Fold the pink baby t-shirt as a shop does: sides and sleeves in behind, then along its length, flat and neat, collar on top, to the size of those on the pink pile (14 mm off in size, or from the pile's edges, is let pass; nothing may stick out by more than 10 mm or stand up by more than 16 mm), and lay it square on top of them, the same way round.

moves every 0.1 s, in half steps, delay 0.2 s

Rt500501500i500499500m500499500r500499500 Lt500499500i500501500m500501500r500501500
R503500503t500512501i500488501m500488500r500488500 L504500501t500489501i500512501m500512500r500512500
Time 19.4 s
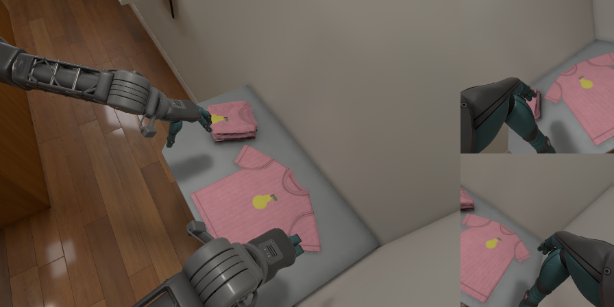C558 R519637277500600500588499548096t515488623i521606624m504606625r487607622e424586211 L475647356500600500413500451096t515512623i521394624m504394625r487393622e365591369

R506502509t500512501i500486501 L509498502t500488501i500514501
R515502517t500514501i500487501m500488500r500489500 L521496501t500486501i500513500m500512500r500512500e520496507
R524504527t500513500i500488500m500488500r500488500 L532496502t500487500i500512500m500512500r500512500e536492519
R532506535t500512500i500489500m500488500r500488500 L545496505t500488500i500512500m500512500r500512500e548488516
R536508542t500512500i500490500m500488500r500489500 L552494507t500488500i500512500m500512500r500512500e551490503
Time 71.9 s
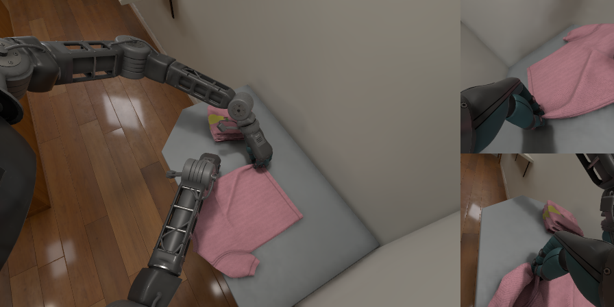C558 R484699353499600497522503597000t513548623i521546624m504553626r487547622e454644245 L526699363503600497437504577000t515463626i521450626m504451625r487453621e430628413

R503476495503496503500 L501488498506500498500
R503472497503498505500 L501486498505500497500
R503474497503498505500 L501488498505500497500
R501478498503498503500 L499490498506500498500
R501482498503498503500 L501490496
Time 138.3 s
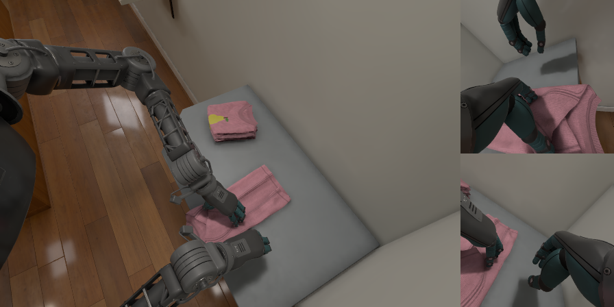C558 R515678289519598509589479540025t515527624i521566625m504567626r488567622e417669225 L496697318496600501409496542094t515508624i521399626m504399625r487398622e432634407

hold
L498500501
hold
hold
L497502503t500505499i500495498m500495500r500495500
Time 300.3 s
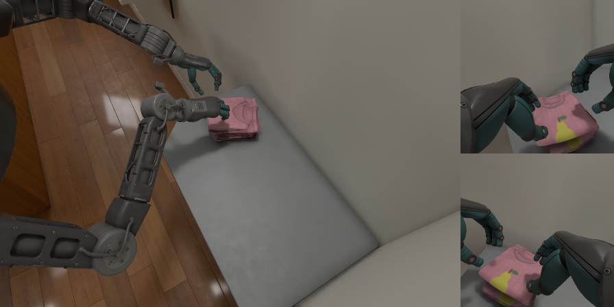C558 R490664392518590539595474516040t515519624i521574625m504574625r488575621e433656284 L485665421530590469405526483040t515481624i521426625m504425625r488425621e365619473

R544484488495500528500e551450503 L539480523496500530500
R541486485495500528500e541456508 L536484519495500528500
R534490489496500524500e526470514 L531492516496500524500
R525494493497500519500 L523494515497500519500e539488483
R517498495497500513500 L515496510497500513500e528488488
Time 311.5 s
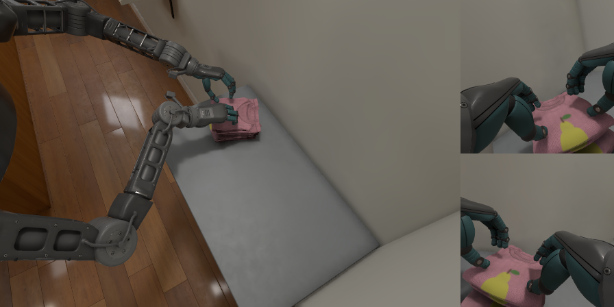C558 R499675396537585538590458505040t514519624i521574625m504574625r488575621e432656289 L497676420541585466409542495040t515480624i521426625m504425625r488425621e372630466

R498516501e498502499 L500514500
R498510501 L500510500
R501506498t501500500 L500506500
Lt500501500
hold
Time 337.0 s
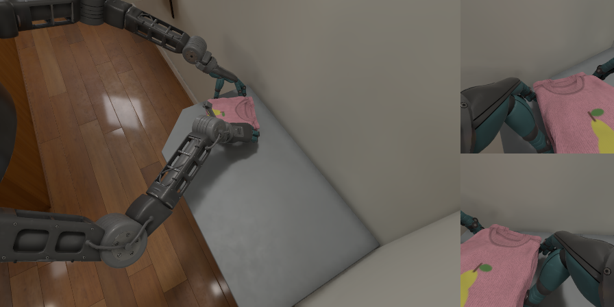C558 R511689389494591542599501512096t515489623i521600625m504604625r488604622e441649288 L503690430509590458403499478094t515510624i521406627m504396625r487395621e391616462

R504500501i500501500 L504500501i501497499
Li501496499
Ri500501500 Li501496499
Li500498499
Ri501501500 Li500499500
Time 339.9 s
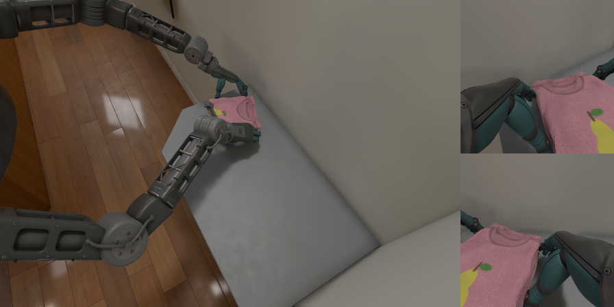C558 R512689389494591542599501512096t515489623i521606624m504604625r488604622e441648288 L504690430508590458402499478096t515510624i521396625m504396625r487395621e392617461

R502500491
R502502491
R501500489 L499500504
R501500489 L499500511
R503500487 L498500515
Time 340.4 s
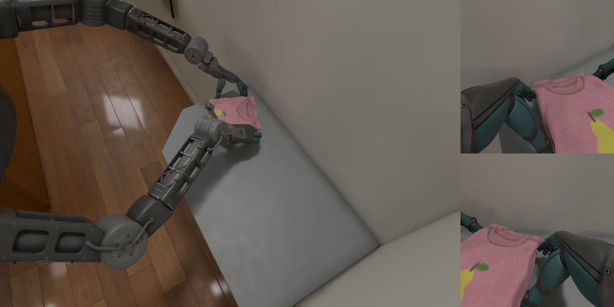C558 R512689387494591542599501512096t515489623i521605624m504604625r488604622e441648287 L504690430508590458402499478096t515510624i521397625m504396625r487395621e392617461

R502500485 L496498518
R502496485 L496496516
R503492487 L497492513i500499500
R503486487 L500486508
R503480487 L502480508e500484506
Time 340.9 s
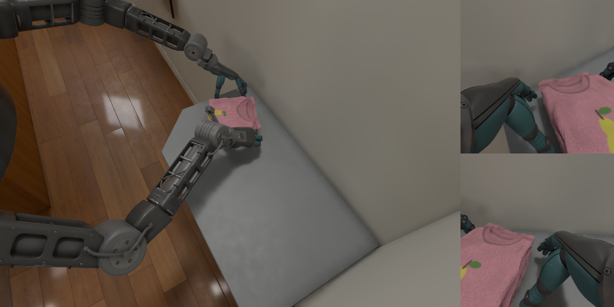C558 R513688384494591542599501512096t515489623i521605624m504604625r488604622e441649284 L503689434508590458402499478096t515510624i521397625m504396625r487395621e391617462

R501484489 L501484504
hold
L499500502
hold
Lt500497500i500502500m500503500r500503500
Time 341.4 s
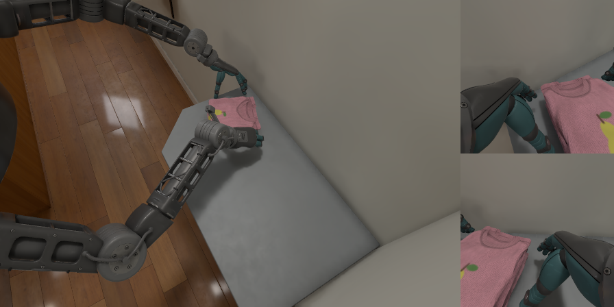C558 R513685381494591542599501512096t515489623i521605624m504604625r488604622e441649281 L504686435508590458402499478096t515510624i521396625m504396625r487395621e390614463

R500498500 L500496500t500486500i500514500m500513500r500512500
L500492500t500487500r500512500
R501496498 L502484499t500488500i500512500m500512500r500512500
R503492495 L502476501i500503500m500503500r500508500
R502490493 L502470501i500503500m500501500r500501500
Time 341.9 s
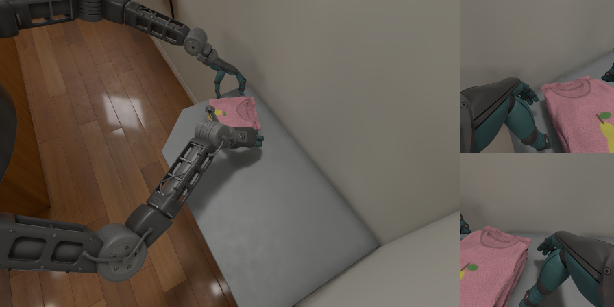C558 R513685381494591542599501512096t515489623i521605624m504604625r488604622e441648281 L504685435508590458402499478074t515497624i521409625m504408625r487407621e390614464

R500490494 L502470501t500493500i500504500m500502500r500503500
R500492494 L506472498501500502500t501483499i500509500m500505500
R502492493 L510474497502502501500t500499500i500501500m500501500
R502490493 L516474491505506503500t500505500m500502500
R502490493 L523474484506510509500
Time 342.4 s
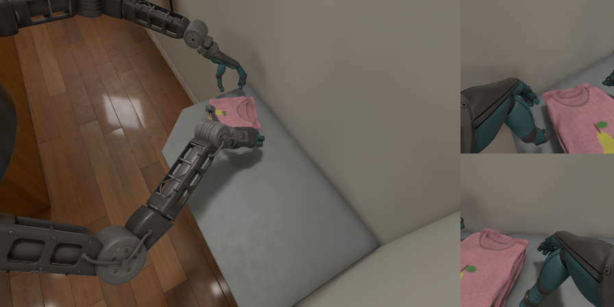C558 R514682379494591542599501512096t515489623i521605624m504604625r488604622e442648280 L505678435508591459402498478053t516483624i521418625m504413625r488413621e390611465

R502490493 L531476475509512512500
R504490493e506492490 L535478470514514513500
R502492491 L534482466516514512500
R502494491 L532486466516514512500
R500494494 L529494468514510513500
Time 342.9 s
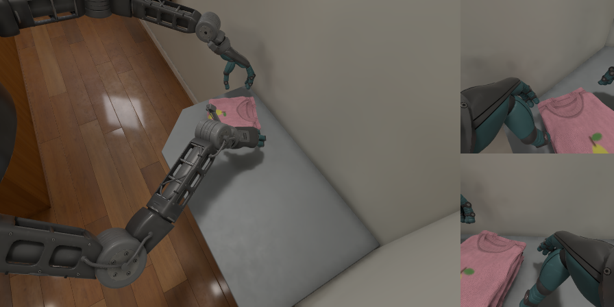C558 R514680378494591542599501512096t515489623i521605624m504604625r488604622e443647278 L511671430496594466401491488062t515491624i521415625m504414625r488414622e399608458

R502492493 L526500466514506513500
R504490493 L526504464515504510500
R504492491 L527506462517504510500
R502492493 L525510462517502510500
R502494493 L524512465517502508500
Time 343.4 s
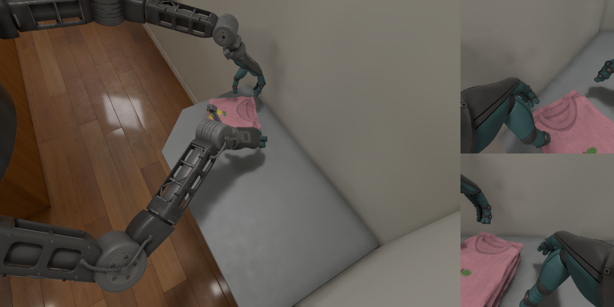C558 R515678376494591542599501512096t515489623i521605624m504604625r488604622e443646277 L518671422483596480402482493062t515491624i521415625m504414625r488414622e412605444

R502494493 L518514473512502507500
R502494493 L513516480508502506500
R501496496 L507518488
R501496496 L504520493502500501500
R501496498 L502524499501500502500
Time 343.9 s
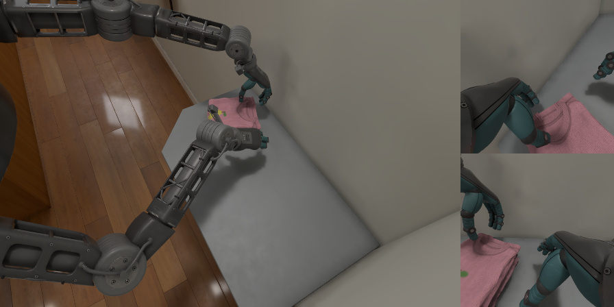C558 R515676374494591542599501512096t515489623i521605624m504604625r488604622e443646275 L523674415476597490403476493062t515491624i521415625m504414625r488414622e422606427

R501496498 L501524498501500502500
R503496495 L501520498
L500516500
R501498498 L500514500
L500512500
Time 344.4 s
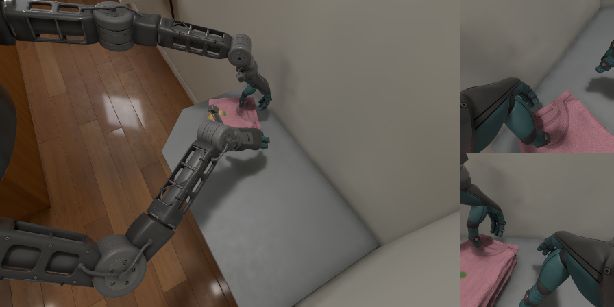C558 R516675373494591542599501512096t515489623i521605624m504604625r488604622e444646274 L523680414475596491404474492062t515491624i521415625m504414625r488414622e423608420

L500508500
R501500498 L500506500
hold
hold
hold
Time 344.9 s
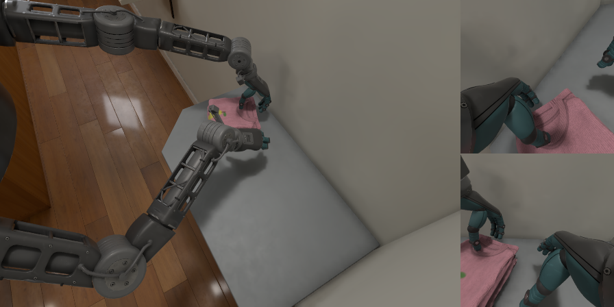C558 R516675372494591542599501512096t515489623i521605624m504604625r488604622e444646274 L523682414475596491404474492062t515491624i521415625m504414625r488414622e424610417

hold
L498500501
L494500500
L489500499
L489498499
L489498499
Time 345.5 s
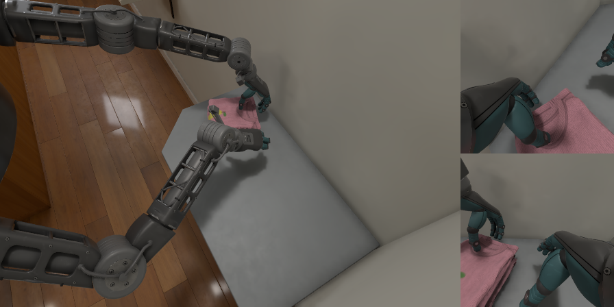C558 R516675372494591542599501512096t515489623i521605624m504604625r488604622e444646274 L523682414475596491404475492062t515491624i521415625m504414625r488414622e423610419

L487500497e495490528
L487502497
L487500499
L487500497
L489500499
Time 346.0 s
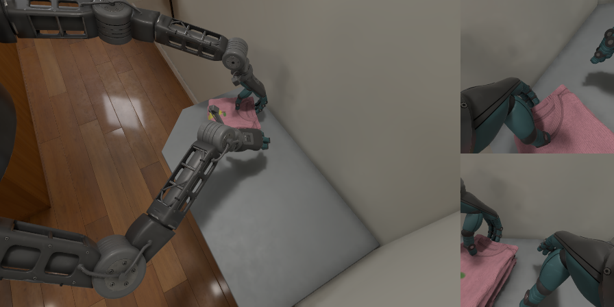C558 R516675372494591542599501512096t515489623i521605624m504604625r488604622e444645274 L520682413475596491404475492062t515491624i521415625m504414625r488414622e421608428

L491500498m500501500
L494500500
L496500499
L498500499
hold
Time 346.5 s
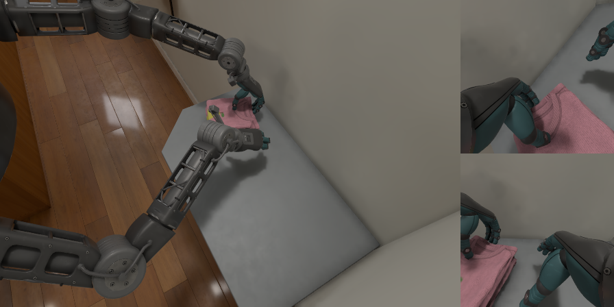C558 R516675372494591542599501512096t515489623i521605624m504604625r488604622e444645274 L517682413475597491404475492062t515491624i521415625m504414625r488414622e419608432

hold
hold
L502500499
L504500501m499501500
R501498502 L507500502
L511500501
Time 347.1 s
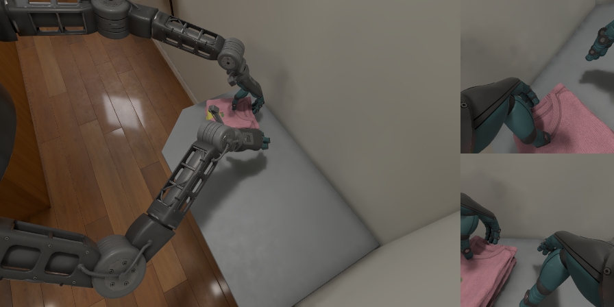C558 R516675372494591542599501512096t515489623i521605624m504604625r488604622e444645274 L517682413475596491404474492062t515491624i521415625m504415625r488414622e419607432

R501498504 L513500501
L511500501m501500500
R501498504 L509498502
R503498503 L509496504
R503498503 L509490502
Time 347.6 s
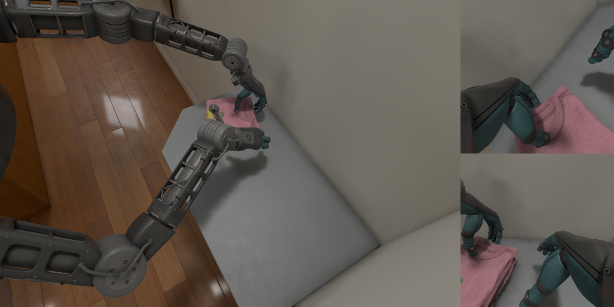C558 R516675373494591542599501512096t515489623i521605624m504604625r488604622e444645274 L520682413475596491404474492062t515491624i521415625m504415625r488414622e421608428

R503498503 L508484500499500498500
L504486501
hold
hold
hold
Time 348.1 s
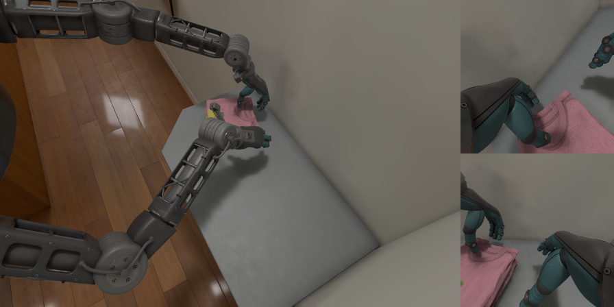C558 R517674374494591542599501512096t515489623i521605624m504604625r488604622e444645275 L521679413476597491403475492062t515491624i521415625m504415625r488414622e421607426

R503498503t500509501i500493501m500494500r500494500 L499496502t500499500i500501500r500503500
R506498507t500515501i500484501m500488500r500488500 L499492504499500498500t500493500i500504500m500502500
R512496513m500488500r500488500 L498488509499500496500t500497500i500503500m500503500r500503500
R513494517t500510500i500488500m500488500r500488500 L498486509497500497500t500492500i500505500
R515494519t500504500i500495500m500488500r500489500 L497484513497498495500t500501500i500501500
R514496521t500505500i500495500m500495500r500495500 L497486513495498495500i500499500
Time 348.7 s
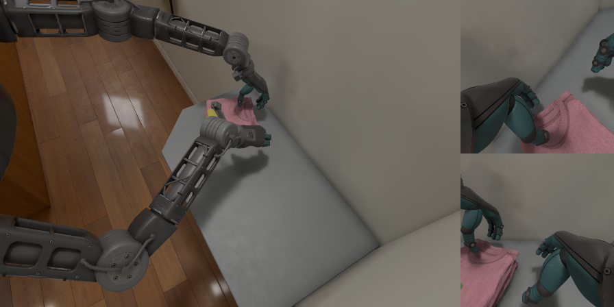C558 R518674375494591542599501512079t515501625i521593625m504596625r488596622e445644277 L521678414477597491403476492057t515488624i521417625m504416625r488416622e421607429

R513498526496500501500t500504500i500496500m500495500r500496500 L494492518494496493500
R512498530494498502500m500498500 L495496520492494494500i500499500
R511496532490496503500m500499500 L496496524490492492500
R509496535489494505500t501510499i500494499m500496499 L497496526490488492500
R507496535487494506500t500503500i500498500m500499500 L496498524490488492500
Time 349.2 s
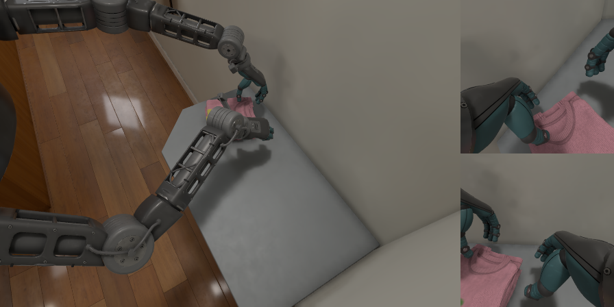C558 R522673381493591540599502513058t515510625i521583625m504583625r488583622e447641285 L520675418483597486402481491055t515488624i521418625m504418625r488417622e417606437

R505500534487494506500t500499500i500501500 L497498521490490494500
R505500528488496503500 L497500519493494496500
R506500523492498502500i500502500m500501500 L498500515495498495500
R506502521494498502500 L499502511495498497500e494498510
R504504522495500503500 L499504511
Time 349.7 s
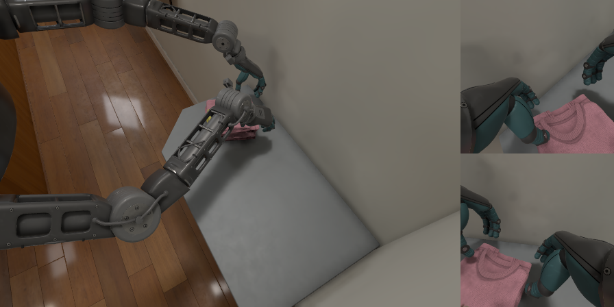C558 R523672390487595529598509517054t515512625i521581625m504582625r488583622e450633298 L520675424490597476402486483055t515488624i521418625m504418625r488417622e412607444

R505504519494500502500 L499502511498500499500
R504506515496500501500 L498504509
R503508512498500501500 L500506506499500498500
R503508510498500501500
R502506508498500501500e503486512 L501504502
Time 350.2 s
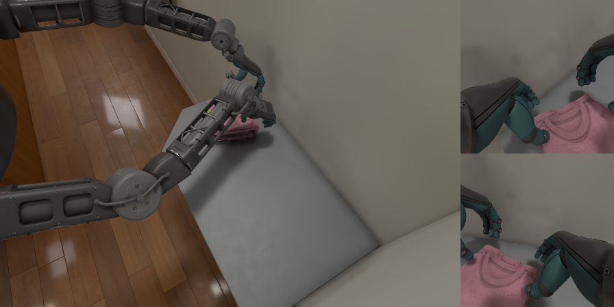C558 R525673395485596525598511517056t515511625i521582625m504582625r488583622e450628307 L519675427492596473402487483055t515488624i521418625m504418625r488417622e411608446

R502504506e505486505
Re506490500 L500504500498500501500
R500502500
hold
R501500502
